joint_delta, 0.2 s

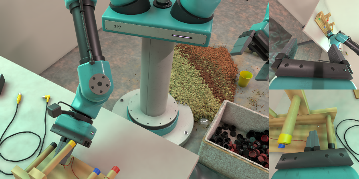R joints -13 66 70 58 -36 119, 866 -87 51, 88 -17 -44, -19 -98 0, 0. L joints 25 19 120 103 33 73, 556 332 200, 81 -39 -43, -4 -77 63, 94. Camera 1183 182 662, -69 -18 -70, -26 97 1

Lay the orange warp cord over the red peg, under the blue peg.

R502508491499502499500
